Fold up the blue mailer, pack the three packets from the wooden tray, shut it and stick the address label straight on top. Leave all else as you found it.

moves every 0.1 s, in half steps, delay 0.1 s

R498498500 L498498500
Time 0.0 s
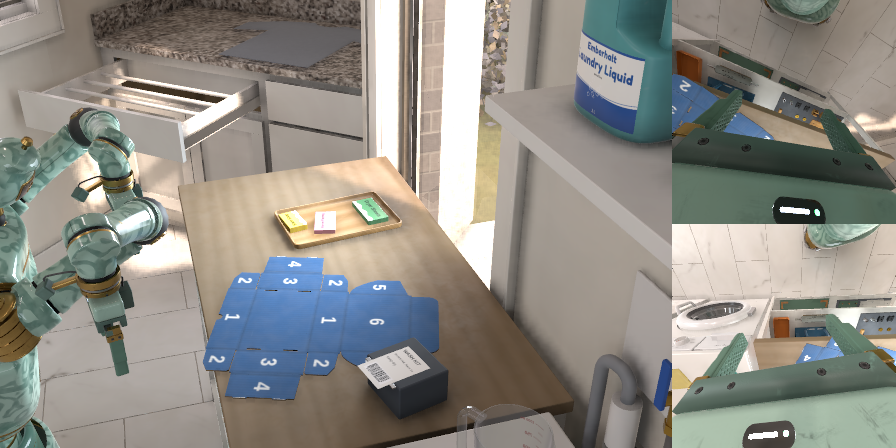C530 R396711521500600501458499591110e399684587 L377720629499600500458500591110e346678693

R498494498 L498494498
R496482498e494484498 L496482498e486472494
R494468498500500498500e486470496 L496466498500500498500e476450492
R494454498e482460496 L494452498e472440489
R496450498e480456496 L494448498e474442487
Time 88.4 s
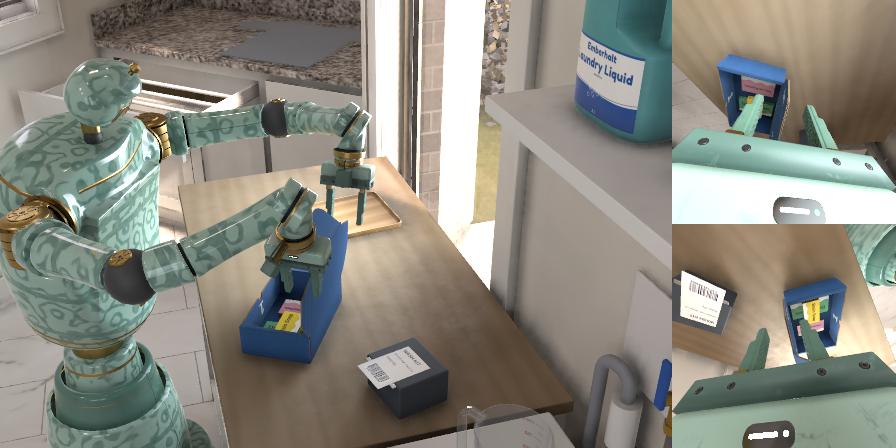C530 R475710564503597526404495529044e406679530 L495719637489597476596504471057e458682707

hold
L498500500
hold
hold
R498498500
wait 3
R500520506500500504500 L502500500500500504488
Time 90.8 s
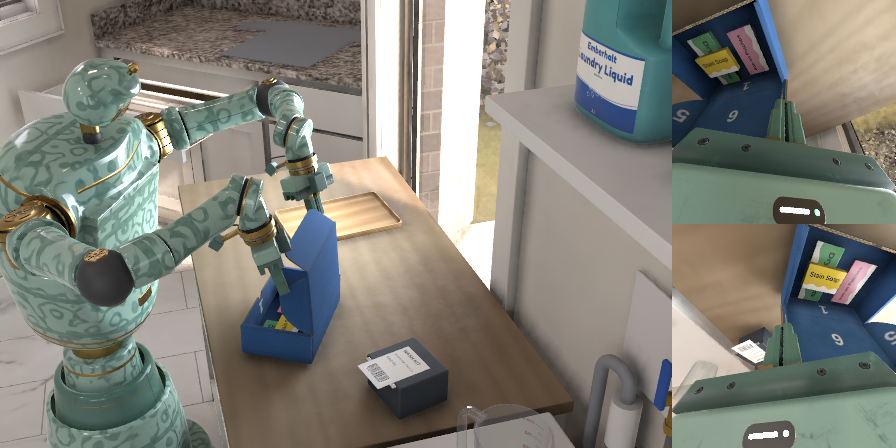C530 R465718576529596501490502599002e398674523 L481720634524596483564498577002e455672716

R479522534498562472500 L465520487484438477500
R468532531493546458500 L459530493479452464500
R462540523490526451500 L456538506478474454500
R461544515486508449500e512522503 L461544511482492449500
R462544507482496451500e519534511 L467546513486502451500
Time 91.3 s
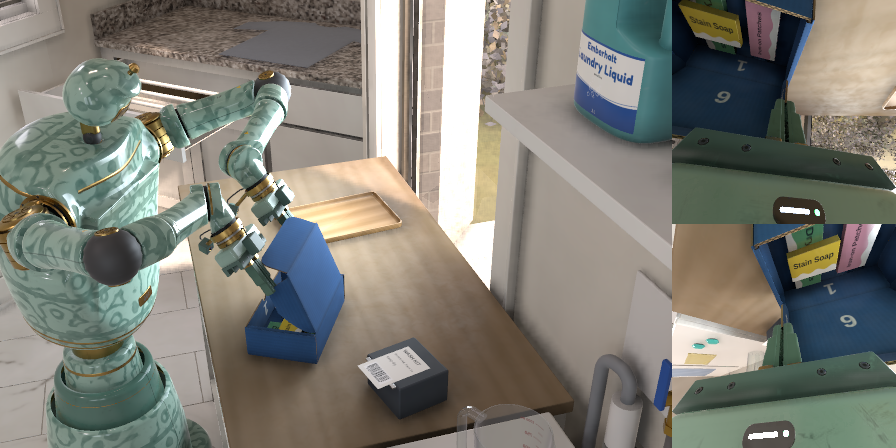C530 R457725584558579480533500594002e401667527 L470727633560578483527500596002e455666710

R470540504483494457500 L473540510488506455500
R482524503490496475500 L483524507494504472500
L492508503497500492500
R498500500
hold
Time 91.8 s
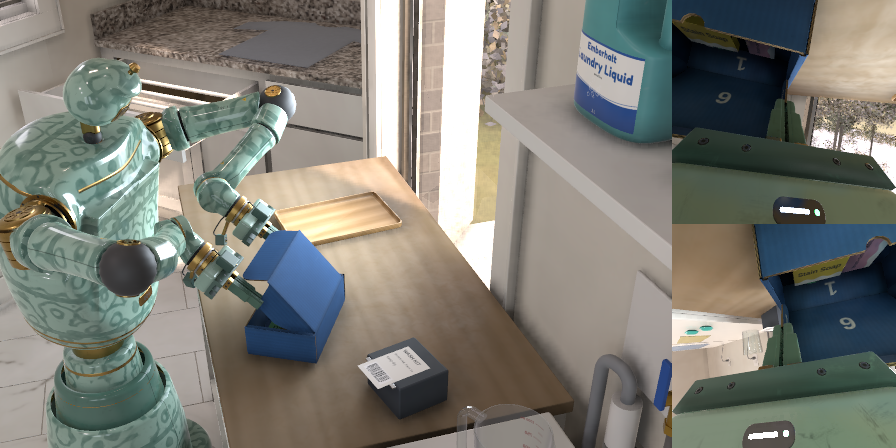C530 R452731585577559476529501596002e405674530 L465733634578559477529500596002e457672704

L498500502500502500518
L496500504506504502500
L493502509515510507521
L477510512526518522500
L467514519535524535526
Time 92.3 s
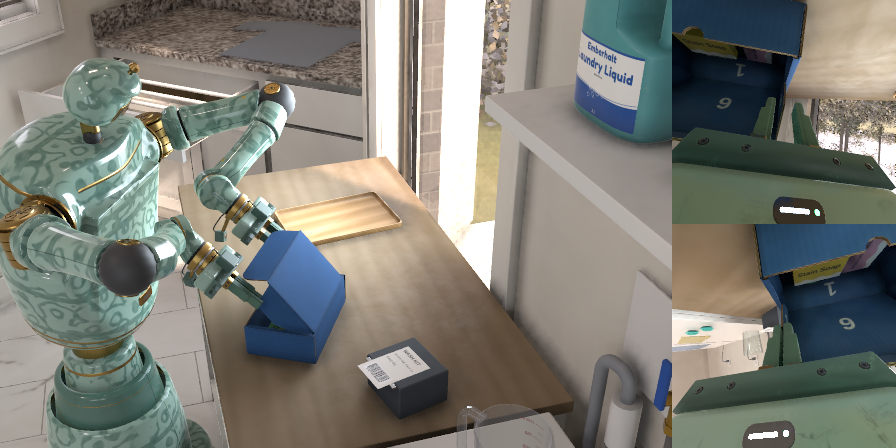C530 R452731585577559476529501596002e405674530 L464734636573564477535493593025e457671706

L488502527537540535500
L515488535532556529500
L527478538530566526500
L529472532532570525534
L528464518532572525500
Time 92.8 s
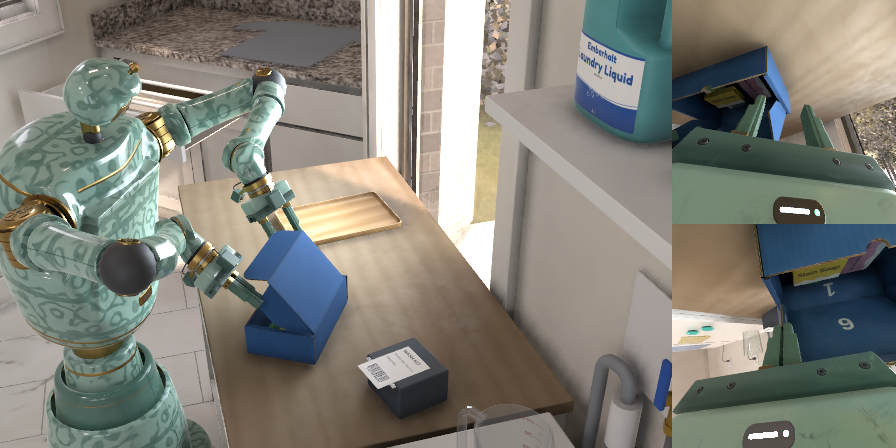C530 R452731585577559476529501596002e405674530 L465732644540589476577482562065e451669726

L523456506532576527500
L516452495534576527500
L513450483536576527500
L505454463532568525500
L495460440524552520500
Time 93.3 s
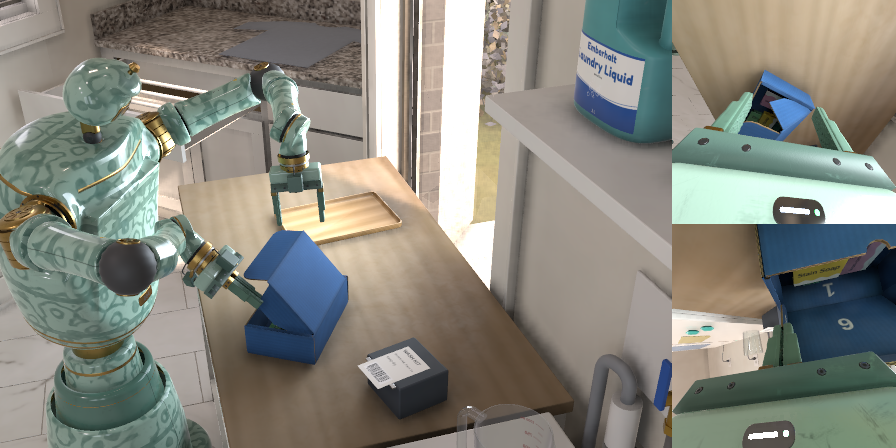C530 R452731585577559476529501596002e405674530 L471720643502600492600498493085e451664720

L485472419515532511500
L476490402
L469500392500502500500
L467504388
L470514396
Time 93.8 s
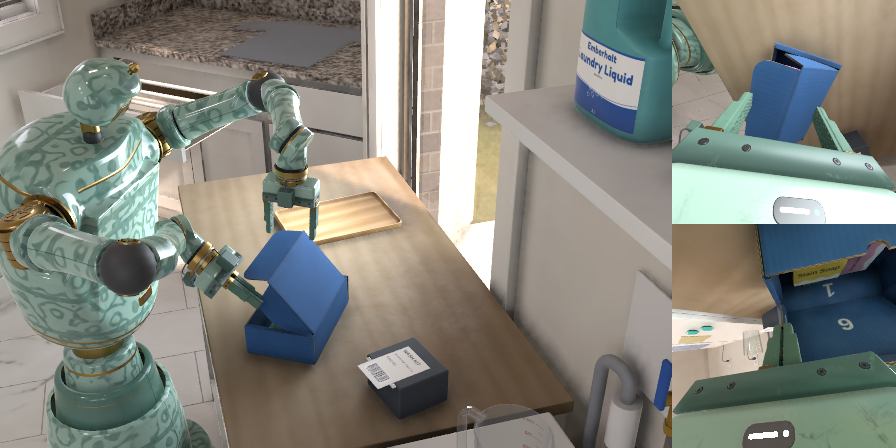C530 R452731585577559476529501596002e405674530 L465715618493600502596507472085e454659690

R500500500500500498518 L473528410
R498500500498498502500 L481530439
R494500498493494509511 L490524475500498498478
R480506500490486525500 L490520499500498504500
R462514505492478545526 L481524508501500512500
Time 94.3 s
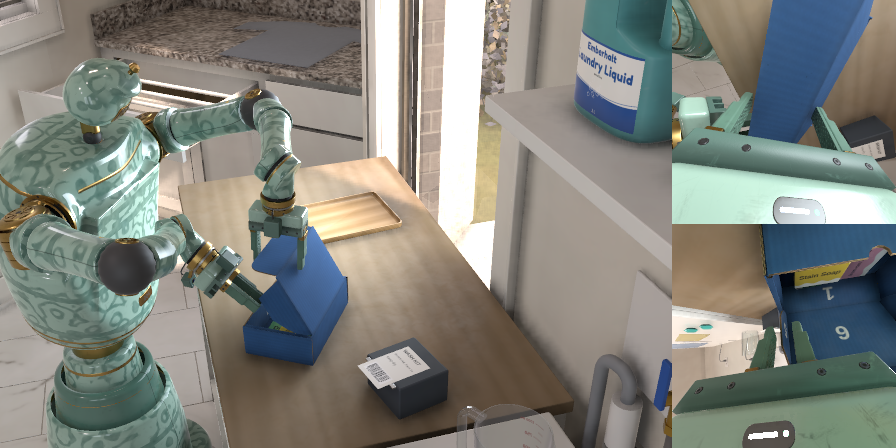C530 R451732585574562476526506596024e405673530 L460721601494600503596507473078e451663671

R467514493494462545500 L481526508503500514500
R490510471497442532500
R504508455500430522530 L498518500501498510500
R515506457501426516500
R519508460499426514500
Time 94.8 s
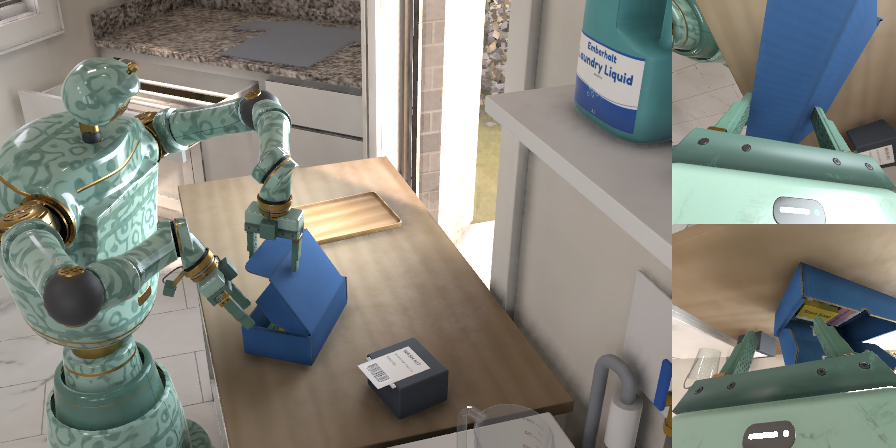C530 R446735579556583503475514596080e387677514 L457722602491600504596510472080e451663671

R522514468499426516500
R529518486499422516500
R534522499499418518500e533532513
R533522515499418518500
R526522528501424516500
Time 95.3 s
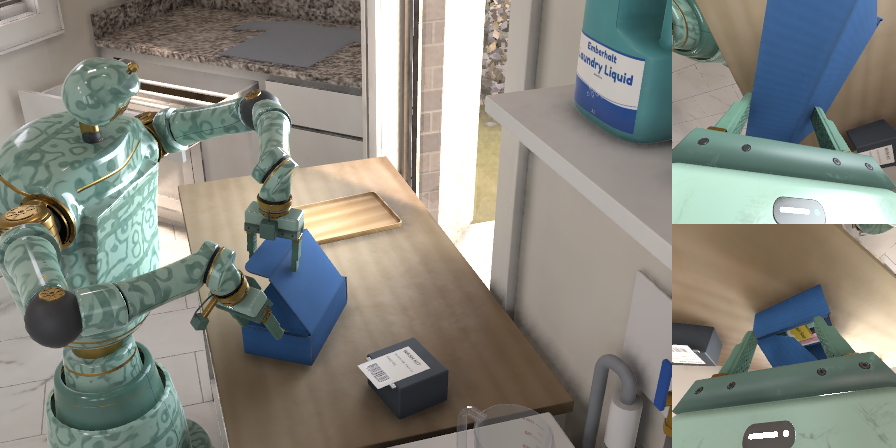C530 R454739574527590535416505553080e380684509 L457722602491600504596510472080e451663671

R516512521501454508500
R506504505500484502500
hold
hold
hold
hold
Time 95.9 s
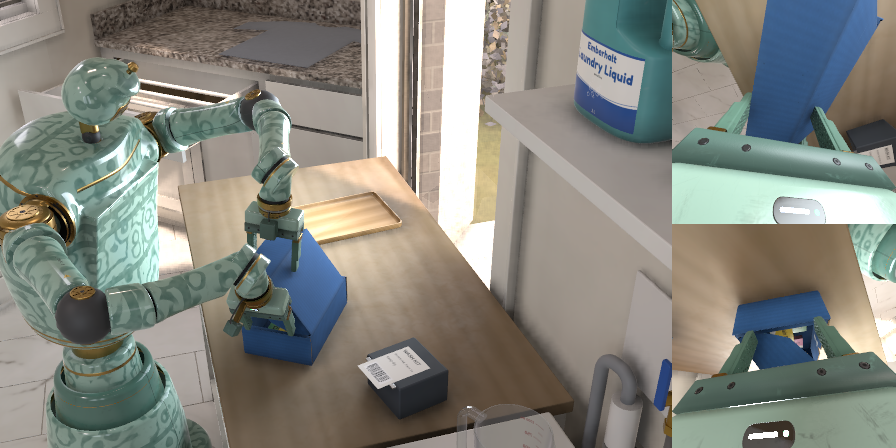C530 R456741578511591541404500527080e390687515 L457722602491600504596510472080e451663671

R502502498
R504502496
hold
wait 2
R497516508500508500500
R491530517500514500500
